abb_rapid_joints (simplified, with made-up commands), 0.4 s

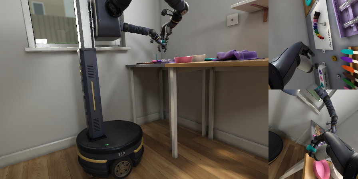R joints 41 92 -57 115 144 -58 -88, 357 -290 939, 2 32 -95, 6 94 33, 14, tips 15 31 125, 24 61 125, 6 60 126, -10 43 56, -22 42 51. L joints 91 32 -109 91 41 -57 23, 668 174 902, 35 55 -76, -74 66 14, 15, tips 15 -26 124, 15 -68 125, 6 -43 74, -10 -40 66, -22 -39 60. Torso joints 669. Base. Camera -304 -1181 807, 41 89 -17, 90 -43 -6
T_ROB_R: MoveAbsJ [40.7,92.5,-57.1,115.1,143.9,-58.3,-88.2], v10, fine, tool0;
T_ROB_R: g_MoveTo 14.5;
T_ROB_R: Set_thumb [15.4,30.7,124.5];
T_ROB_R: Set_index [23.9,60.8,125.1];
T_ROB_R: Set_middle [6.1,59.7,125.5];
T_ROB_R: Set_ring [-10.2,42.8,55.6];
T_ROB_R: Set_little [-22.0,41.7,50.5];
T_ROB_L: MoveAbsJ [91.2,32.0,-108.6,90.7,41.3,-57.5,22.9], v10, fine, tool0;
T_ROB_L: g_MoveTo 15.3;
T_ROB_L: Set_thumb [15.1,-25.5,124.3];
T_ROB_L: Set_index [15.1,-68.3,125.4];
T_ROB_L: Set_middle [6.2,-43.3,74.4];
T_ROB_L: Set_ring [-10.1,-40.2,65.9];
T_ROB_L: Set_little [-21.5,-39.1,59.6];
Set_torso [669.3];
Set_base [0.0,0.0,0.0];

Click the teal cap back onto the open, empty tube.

T_ROB_R: MoveAbsJ [40.7,92.5,-57.0,115.2,144.0,-58.4,-88.1], v10, fine, tool0;
T_ROB_R: g_MoveTo 0.0;
T_ROB_R: Set_thumb [16.1,42.7,121.6];
T_ROB_R: Set_index [23.0,53.9,123.4];
T_ROB_R: Set_middle [5.7,53.7,122.9];
T_ROB_R: Set_ring [-10.4,43.0,55.2];
T_ROB_R: Set_little [-21.3,40.8,51.1];
T_ROB_L: MoveAbsJ [89.3,32.6,-104.7,93.3,53.0,-47.1,14.3], v200, fine, tool0;
T_ROB_L: g_MoveTo 15.4;
T_ROB_L: Set_thumb [15.3,-25.3,124.4];
T_ROB_L: Set_index [14.6,-68.1,125.5];
T_ROB_L: Set_middle [6.2,-43.4,74.8];
T_ROB_L: Set_ring [-10.1,-40.3,66.7];
T_ROB_L: Set_little [-21.1,-39.1,60.2];
